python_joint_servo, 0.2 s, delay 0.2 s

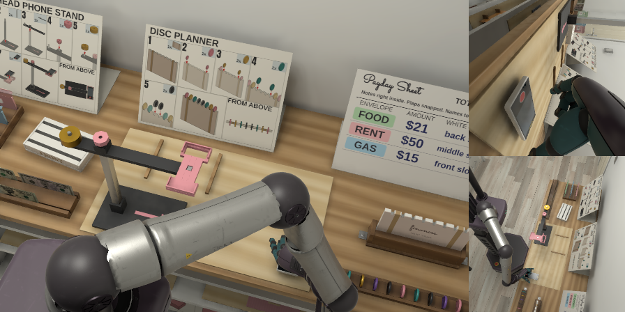R joints 47 96 -21 65 -91 -82 -46, 449 -303 58, 80 1 -60, 0 100 1, 76, tips 16 -14 122, 15 107 123, 5 46 80, -12 42 79, -22 42 81. Torso joints 907. Base. Camera -233 -294 1359, 57 13 -81, 27 -96 3
arm.servo_j([0.828, 1.678, -0.359, 1.134, -1.595, -1.436, -0.801])
arm.gripper.move(0.076)
arm.move_thumb(0.016, -0.014, 0.122)
arm.move_index(0.015, 0.107, 0.123)
arm.move_middle(0.005, 0.046, 0.080)
arm.move_ring(-0.012, 0.042, 0.079)
arm.move_little(-0.022, 0.042, 0.081)
torso.move(0.907)
base.move(0.000, 0.000, 0.000)

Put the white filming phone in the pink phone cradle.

arm.servo_j([0.828, 1.683, -0.359, 1.128, -1.594, -1.435, -0.800])
arm.gripper.move(0.061)
arm.move_thumb(0.015, -0.001, 0.125)
arm.move_index(0.015, 0.091, 0.125)
arm.move_middle(0.006, 0.044, 0.074)
arm.move_ring(-0.010, 0.040, 0.066)
arm.move_little(-0.022, 0.039, 0.060)
